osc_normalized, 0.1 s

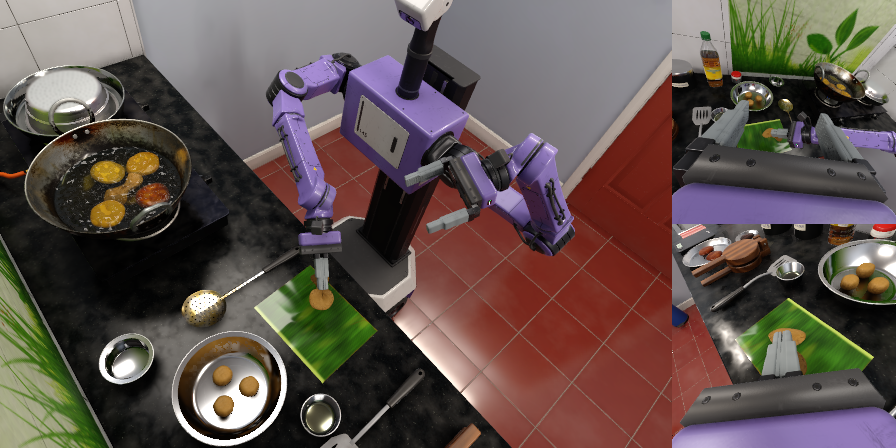R 570 273 109, 44 71 -55, 85 -53 0, 0. L 443 365 419, 85 -38 -38, -36 -92 11, 94. Camera 954 605 1033, -45 -39 -80, -75 65 12

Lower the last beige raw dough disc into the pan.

[0.022, -0.123, 0.068, -0.009, 0.007, -0.030, 0.99, 0.000, 0.000, 0.000, 0.000, 0.000, 0.000, -1.00]
